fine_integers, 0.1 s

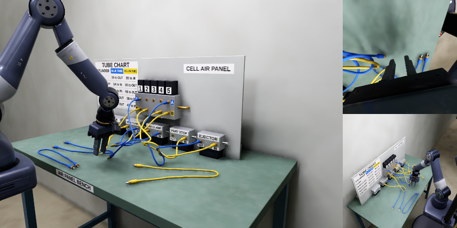R 403 -89 55, -5 28 -96, -99 -15 1, 28. Base. Camera -158 -898 390, 77 61 -20, 62 -78 -1
40276,-8916,5478,-22300,19108,3347,2777,0,0,0

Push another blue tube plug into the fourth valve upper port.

41020,-9537,5883,-24355,18713,1518,2777,10,-1,1
